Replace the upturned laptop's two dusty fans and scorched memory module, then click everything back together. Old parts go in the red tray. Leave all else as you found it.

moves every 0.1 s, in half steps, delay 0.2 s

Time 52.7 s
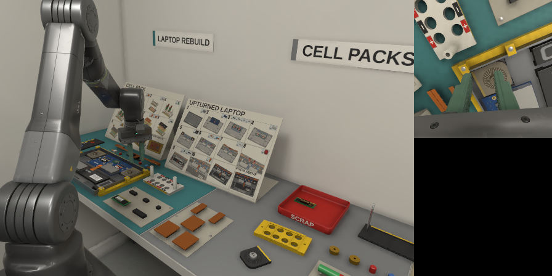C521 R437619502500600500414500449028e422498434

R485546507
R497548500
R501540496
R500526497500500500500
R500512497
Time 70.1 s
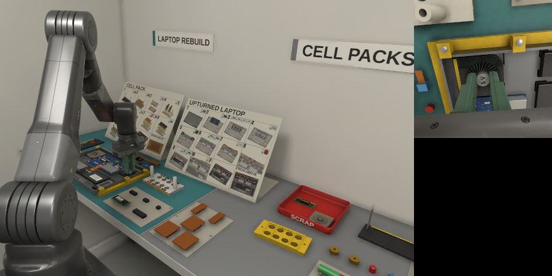C521 R431633505500600500436500423016e417506444

hold
hold
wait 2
R501486498
R500466500
R496440502
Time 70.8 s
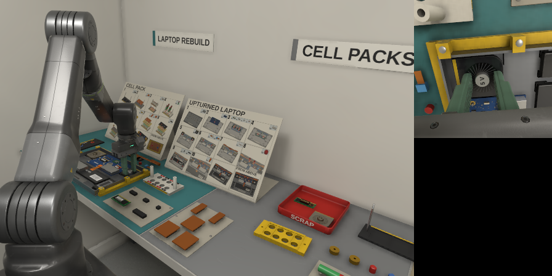C521 R430633505500600500436500423028e417506444

R487428508
R464444526
R440472546
R426490560
R419496566
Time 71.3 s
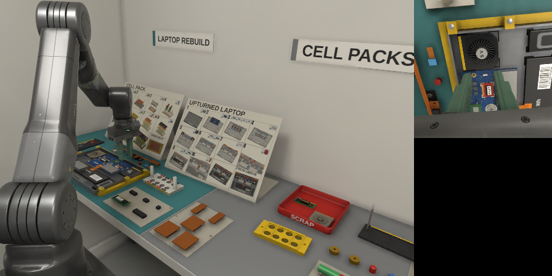C521 R425620510500600500436500423028e416501439

R417498566
R415500565
R417500566
R418498564502500501500
R422498562
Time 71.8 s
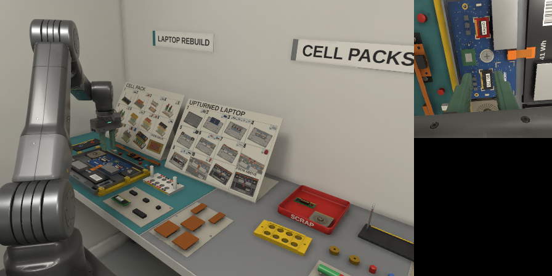C521 R402619528501600499436500423028e405511448

R428504557
R450520540
R469536522
R487546508
R497548500
